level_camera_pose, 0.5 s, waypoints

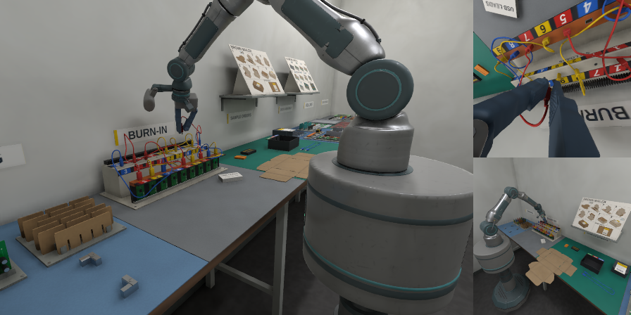R -224 165 1024, -14 92 38, -95 -2 -30, 8. Base. Camera 1177, 0 27 96, 100 0 0
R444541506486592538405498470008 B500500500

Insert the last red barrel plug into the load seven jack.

R425549488481592535410498457000
